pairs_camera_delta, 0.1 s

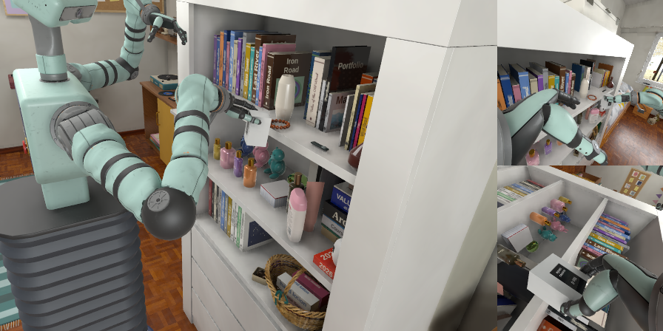R 15 -126 935, 87 35 35, -16 -46 87, 46, tips 13 7 105, 17 66 105, 3 66 105. L -249 -384 1105, 8 89 -44, -99 3 -11, 81, tips 13 10 103, 18 -89 104, 3 -89 105. Camera 658, 6 -89 -44

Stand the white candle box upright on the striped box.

R: position x=-13 y=+22 z=+27 rotation rx=+0.8 ry=-6.9 rz=-6.2 grip=-14 thumb thumb_x=+0 thumb_y=+24 thumb_z=-3 index index_x=+0 index_y=-15 index_z=-3 middle middle_x=+0 middle_y=-8 middle_z=-2 | L: position x=+0 y=+0 z=+0
